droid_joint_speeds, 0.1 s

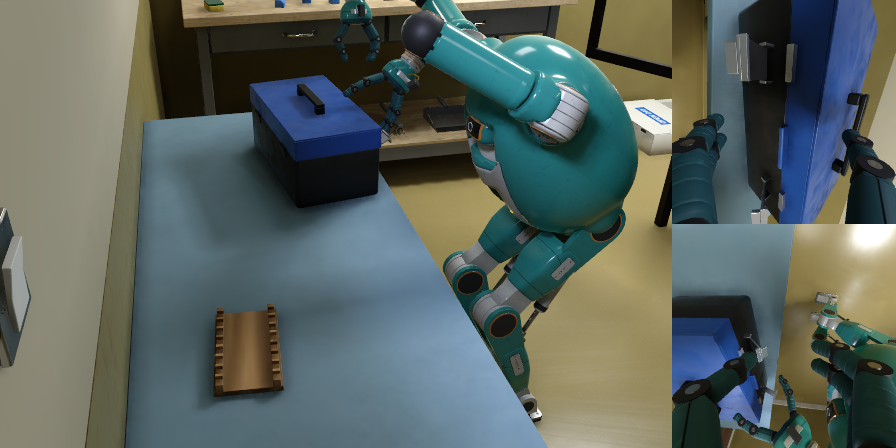R joints 125 122 -69 115 133 -96 -157, 361 -360 213, 4 35 -94, -99 -13 -9, 60, tips 0 -39 145, 12 38 146, -12 38 146. L joints 152 18 -84 112 -101 101 130, 404 -115 153, 72 8 -68, 68 8 73, 126, tips 0 74 146, 12 -73 147, -12 -73 147. Torso joints 336. Base. Camera 879 1451 788, -21 -84 -51, -97 25 0

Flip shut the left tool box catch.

[0.00, 0.00, 0.00, 0.00, 0.00, 0.00, 0.00, 0.52, 0.000, 0.000, 0.000, 0.000, 0.000, 0.000, 0.000, 0.000, 0.000, -0.04, 0.16, 0.01, 0.29, 0.04, 0.06, 0.17, 0.00, 0.000, 0.000, 0.000, 0.000, 0.000, 0.000, 0.000, 0.000, 0.000, 0.000, 0.000, 0.000, 0.00]
